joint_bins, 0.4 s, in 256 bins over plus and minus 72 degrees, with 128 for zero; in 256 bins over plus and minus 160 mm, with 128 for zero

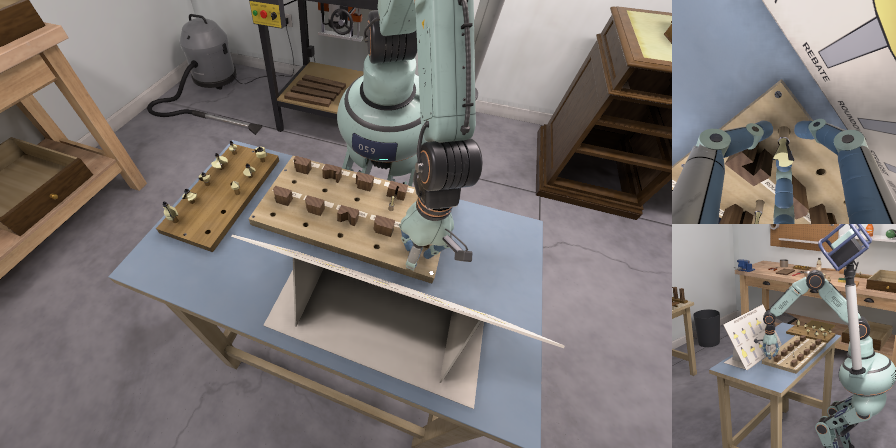R joints -24 29 100 -6 43 96, 437 211 24, -1 0 -100, 38 -93 -1, 27, tips 0 -22 146, 18 11 146, -19 11 146. Torso joints 215. Base. Camera 845 191 612, -57 -23 -79, -36 93 -1

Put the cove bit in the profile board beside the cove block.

128 126 128 128 130 128 51 128 128 128 128 128 128 128 128 128 128 128 128 128
